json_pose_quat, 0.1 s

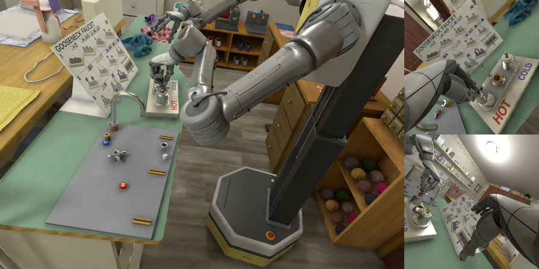R 698 -210 1031, 27 55 -79, 35 70 62, 104, tips 9 -10 133, 25 112 135, 6 113 135, -11 113 131. L 577 119 975, 1 -1 -100, -99 10 -1, 0, tips 17 -44 134, 25 -53 134, 6 -52 134, -11 -44 64. Base. Camera 266 935 1479, 11 -75 -66, -96 -25 12
{"right": {"position": [0.698, -0.210, 1.031], "rotation": [0.074, 0.216, 0.920, 0.318], "gripper": 0.104, "thumb": [0.009, -0.010, 0.133], "index": [0.025, 0.112, 0.135], "middle": [0.006, 0.113, 0.135], "ring": [-0.011, 0.113, 0.131]}, "left": {"position": [0.577, 0.119, 0.975], "rotation": [0.001, -0.670, 0.743, -0.008], "gripper": 0.000, "thumb": [0.017, -0.044, 0.134], "index": [0.025, -0.053, 0.134], "middle": [0.006, -0.052, 0.134], "ring": [-0.011, -0.044, 0.064]}, "base": [0.000, 0.000, 0.000]}

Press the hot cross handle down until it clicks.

{"right": {"middle": [0.007, 0.113, 0.135]}, "left": {"position": [0.578, 0.119, 0.975], "rotation": [0.001, -0.670, 0.743, -0.007], "thumb": [0.018, -0.055, 0.131], "index": [0.024, -0.050, 0.134], "middle": [0.006, -0.050, 0.132], "ring": [-0.011, -0.044, 0.062]}}
